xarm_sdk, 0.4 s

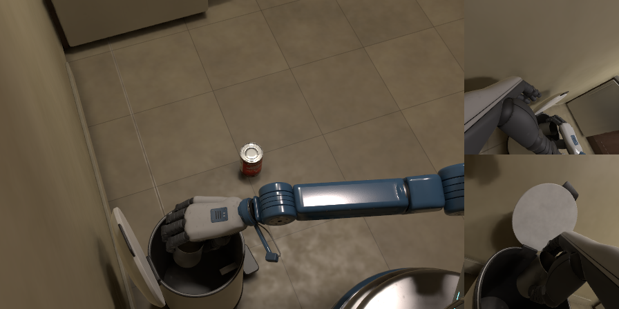R 693 6 370, 34 19 -92, 80 46 39, 69, tips 22 22 177, 30 112 178, 6 112 178, -17 107 173, -39 110 155. L 549 233 624, 34 -88 -32, -86 -43 27, 136, tips 21 15 175, 30 -148 177, 6 -149 178, -18 -150 173, -40 -147 146. Camera 395 388 1734, 20 -43 -88, -90 -43 0
right.set_servo_cartesian([692.8, 6.0, 369.6, 157.2, 0.3, 119.9])
right.set_gripper_position(428)
right.move_thumb(22.3, 22.0, 176.6)
right.move_index(30.2, 111.9, 177.7)
right.move_middle(5.9, 111.9, 178.2)
right.move_ring(-17.4, 107.1, 172.7)
right.move_little(-38.7, 109.8, 155.1)
left.set_servo_cartesian([549.2, 232.9, 624.4, 139.9, -64.9, -26.3])
left.set_gripper_position(850)
left.move_thumb(21.3, 15.4, 175.3)
left.move_index(29.9, -148.4, 177.0)
left.move_middle(5.6, -149.0, 177.9)
left.move_ring(-17.8, -149.9, 172.6)
left.move_little(-39.9, -147.0, 145.9)

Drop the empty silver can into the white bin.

right.set_servo_cartesian([692.5, 4.2, 369.3, 157.2, 0.3, 119.9])
right.set_gripper_position(336)
right.move_thumb(22.3, 37.1, 174.6)
right.move_index(29.3, 105.8, 176.8)
right.move_middle(5.4, 104.6, 176.9)
right.move_ring(-17.5, 107.5, 172.7)
right.move_little(-38.7, 109.7, 155.1)
left.set_servo_cartesian([549.3, 232.9, 624.3, 140.0, -64.9, -26.5])
